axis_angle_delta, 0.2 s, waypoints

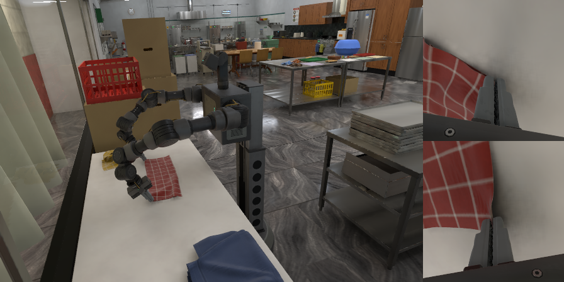R 544 -220 825, -44 13 -89, 90 4 -44, 2. L 549 258 825, -43 -12 -90, 90 3 -43, 2. Base. Camera 553 1417 1604, -26 -88 -40, -95 30 -5

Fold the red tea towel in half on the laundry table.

right position: 0.6 0.1 0.0; rotation: 0.01 -1.00 0.02 1.0; gripper: 0.0
left position: 2.3 -0.1 -0.1; rotation: 0.18 -0.98 0.00 2.5; gripper: 0.2
base: 0.0 0.0 0.0
